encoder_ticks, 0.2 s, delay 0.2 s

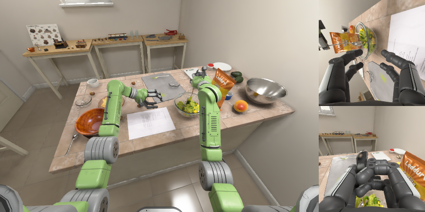R joints 2 1 56 73 14 -59 102, 750 -226 275, 98 -6 -19, -4 -100 9, 0, tips 20 23 118, 18 -12 85, -18 -20 91, -18 11 118. L joints 2 20 57 31 93 -111 -34, 658 10 150, 18 -83 -53, -11 52 -85, 42, tips 19 29 147, 18 -29 147, -18 -29 147, -18 29 147. Torso joints 710. Base. Head 0 45. Camera 115 -1 650, 71 0 -71, 0 -100 0
2068,2062,2680,2880,2206,1373,3212,0,20,23,118,18,-12,85,-18,-20,91,-18,11,118,2074,2278,2693,2399,3105,780,1665,42,19,29,147,18,-29,147,-18,-29,147,-18,29,147,710,0,0,2048,2048,2557

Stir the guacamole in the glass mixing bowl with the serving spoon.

2067,2126,2621,2818,2371,1497,3100,0,20,32,106,18,-19,84,-18,-21,96,-18,21,105,2073,2276,2696,2401,3105,780,1666,42,19,28,147,18,-29,147,-18,-29,147,-18,28,147,710,0,0,2048,2049,2557
